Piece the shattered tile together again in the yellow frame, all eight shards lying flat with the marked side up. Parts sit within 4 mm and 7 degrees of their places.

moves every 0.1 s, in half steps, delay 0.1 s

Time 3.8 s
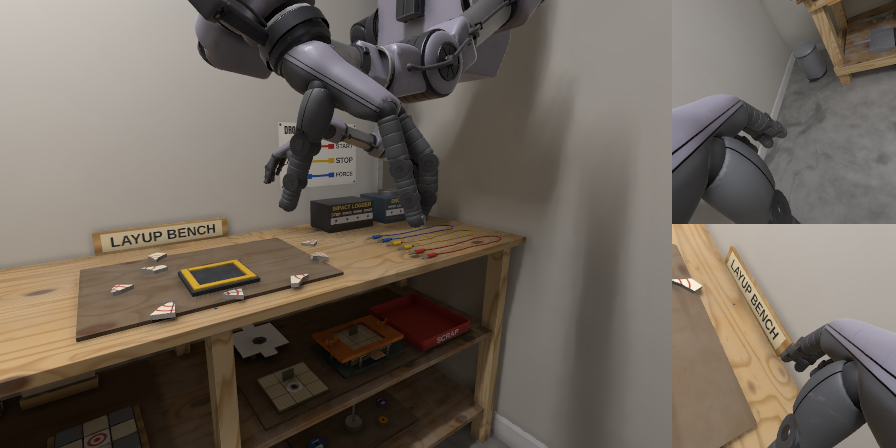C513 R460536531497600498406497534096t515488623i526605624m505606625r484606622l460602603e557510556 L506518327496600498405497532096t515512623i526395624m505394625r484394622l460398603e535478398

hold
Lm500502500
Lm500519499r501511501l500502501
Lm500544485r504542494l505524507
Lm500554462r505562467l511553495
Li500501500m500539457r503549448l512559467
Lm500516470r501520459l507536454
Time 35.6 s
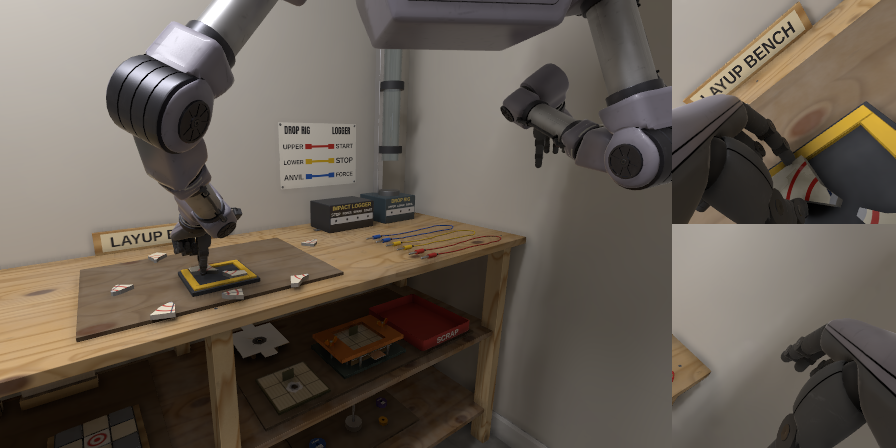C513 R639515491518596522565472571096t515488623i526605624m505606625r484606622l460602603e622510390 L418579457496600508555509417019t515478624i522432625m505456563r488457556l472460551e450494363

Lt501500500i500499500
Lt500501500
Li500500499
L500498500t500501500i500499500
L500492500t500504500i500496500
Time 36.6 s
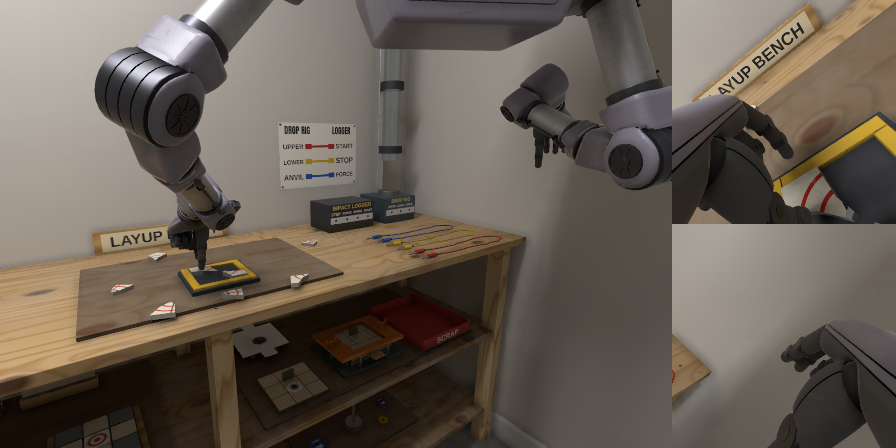C513 R639515491518596522565472571096t515488623i526605624m505606625r484606622l460602603e622510390 L415574459495600506561508421031t515485624i523423625m505456569r488458561l473461556e446493365

L441494546498466499500r500501504l500501502
L439498548498466499500m500500502l500500501
L436500549498464499500l500500501
L436500549498464499500
L436500549499464497500
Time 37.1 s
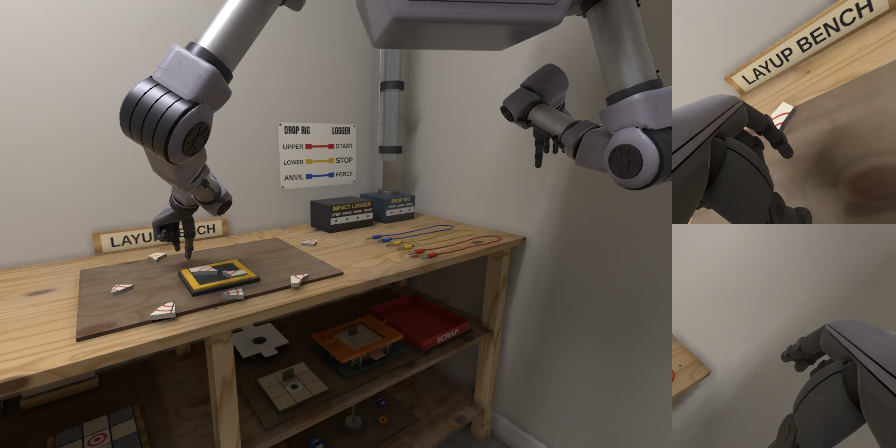C513 R639515491518596522565472571096t515488623i526605624m505606625r484606622l460602603e622511390 L398573471495600503584506446031t515485624i523423625m505457574r489460566l473462559e445501384

L436500549498464499500
L434500548498464499500
L434502550498464499500
L439506546498466499500
L447510542500468500500
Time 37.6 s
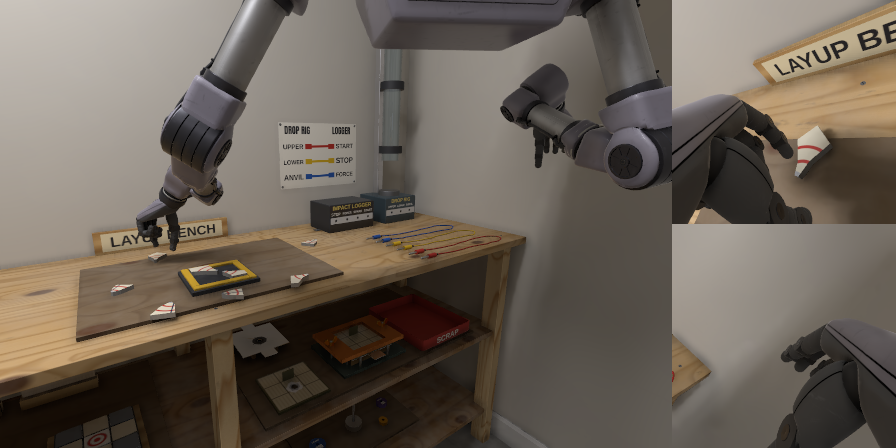C513 R639515491518596522565472571096t515488623i526605624m505606625r484606622l460602603e622511390 L381573484497600501597503476031t515485624i523423625m505457574r489460566l473462559e445504412

L459510531500476500500
L475506519500486500500
L489504509499494502500
L497502503499498502500
hold
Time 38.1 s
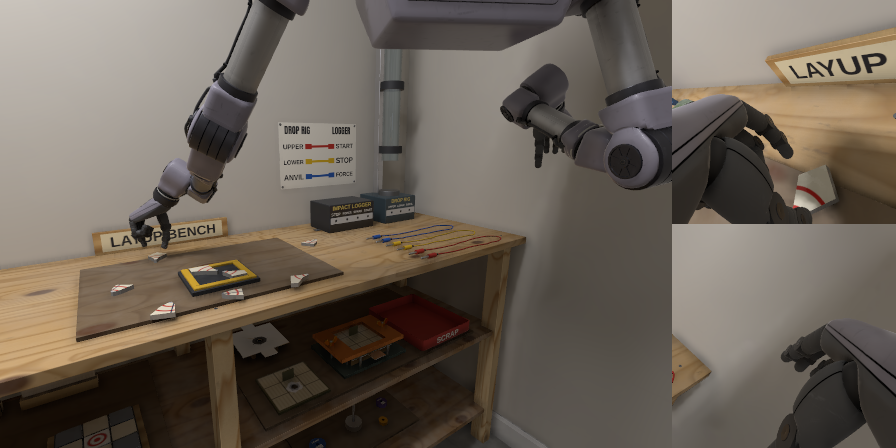C513 R639515491518596522565472571096t515488623i526605624m505606625r484606622l460602603e622510390 L373575490498600500600502492031t515485624i523423625m505457574r489460566l473462559e446501426

hold
L500510500
L501522503500498500500
L503528503
L503528503
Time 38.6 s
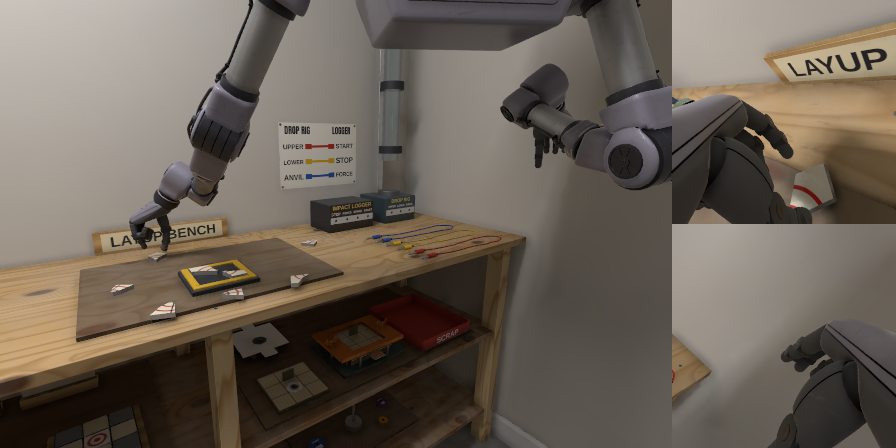C513 R639515491518596522565472571096t515488623i526605624m505606625r484606622l460602603e622511390 L373578491497600500600503493031t515485624i523423625m505457574r489460566l473462559e447501430

L500522500502500501500
L500514500
hold
hold
L500500500
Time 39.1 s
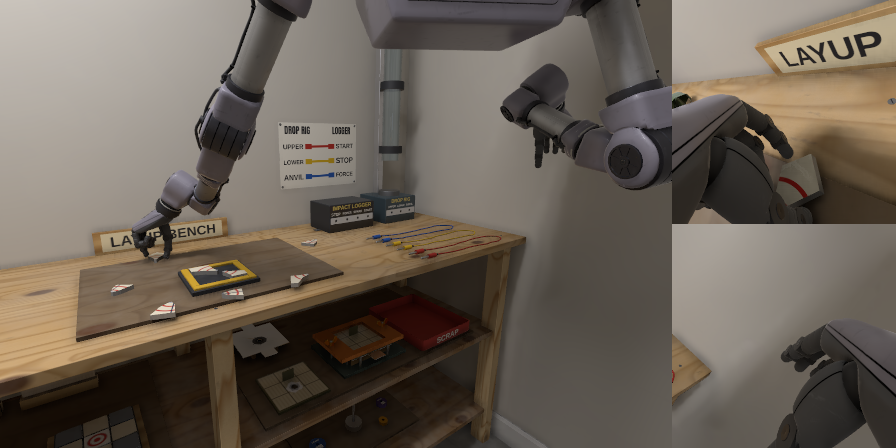C513 R639515491518596522565472571096t515488623i526605624m505606625r484606622l460602603e622510390 L373582491497600501600503493031t515485624i523423625m505457574r489460566l473462559e448501433

hold
Lt500498500i500501501
Lt500495500i500504501
Lt500495500i500505500
Lt500495500i499506500
Lt500496500i499506500
Lt500496500i499506500
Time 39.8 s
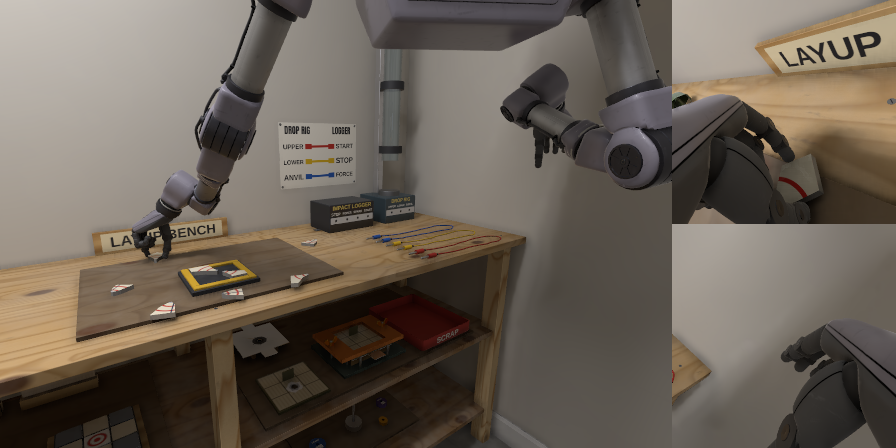C513 R639515491518596522565472571096t515488623i526605624m505606625r484606622l460602603e622510390 L373582491497600501600503493022t515480625i523428626m505457574r489460566l473462559e448501433

Lt500499500i500502500
Lt501495499i500506498m500500499r500500499l500500499
Lt501490498i499510497m500500497r500500497l500500497
Lt501488498i499512497
L500498500i499511497m500500497r500500497l500500498
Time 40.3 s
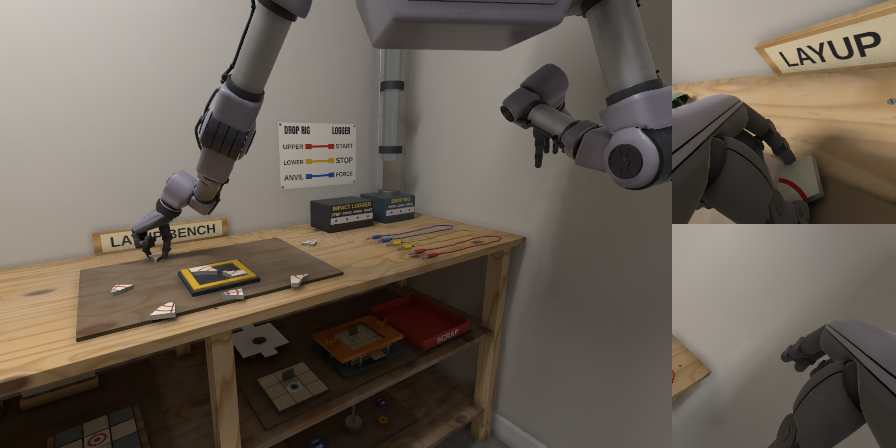C513 R639515491518596522565472571096t515488623i526605624m505606625r484606622l460602603e622510390 L373582491497600501600503493020t515479624i522431625m505457572r489460564l473462557e448501433

L498488499t502487497m500500497r500500497l500500498
L498476499i499511497m500500497l500500498
L504464493500504500500m500500497r500500497l500500498
L515456486500512500500
L536466467499524497500t502488498i499512497m500500497r500499497l500499498
